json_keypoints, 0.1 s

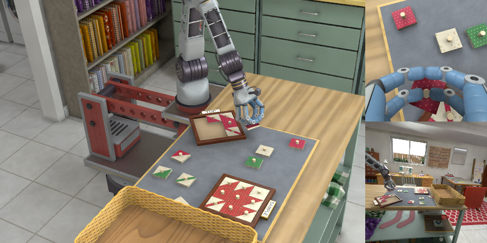R 754 -286 71, 45 -11 -89, -25 -97 0, 0, tips 18 -7 130, 18 5 130, -18 12 131, -18 -12 131. Base. Camera 1344 -1745 1154, -44 70 -56, 87 50 -6
{"arm": {"points": [699.8, -271.8, 177.5, 756.1, -275.9, 71.2, 751.1, -295.2, 71.1], "thumb": [18.4, -7.3, 130.4], "index": [18.4, 5.4, 130.3], "middle": [-18.4, 11.9, 130.7], "ring": [-18.4, -11.9, 130.6]}, "base": [0.0, 0.0, 0.000]}

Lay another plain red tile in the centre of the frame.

{"arm": {"points": [683.4, -281.3, 177.5, 739.6, -275.5, 71.2, 738.0, -295.4, 71.1], "thumb": [18.4, -5.5, 129.4], "index": [18.4, 2.2, 129.5], "middle": [-18.4, 9.3, 128.7], "ring": [-18.4, -9.5, 128.8]}, "base": [-0.1, 0.2, 0.000]}
